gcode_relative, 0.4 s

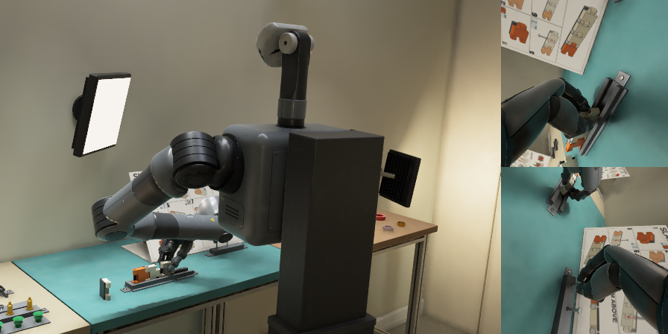R 620 -155 898, 36 -9 -93, 22 97 -1, 2, tips 17 35 124, 24 54 124, 6 53 125, -13 41 62. L 483 87 884, -9 53 -84, -100 -7 6, 13, tips 17 -31 123, 25 -61 124, 6 -58 125, -14 -43 56. Camera -1004 783 1504, 82 -53 -19, -53 -84 6

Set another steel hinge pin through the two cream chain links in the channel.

T1 G91 G1 X-0.2 Y0.1 Z30.3 A0.0 B0.0 C0.0 S0.0
T2 G91 G1 X-1.8 Y10.3 Z0.8 A0.0 B-0.1 C0.3 S0.0
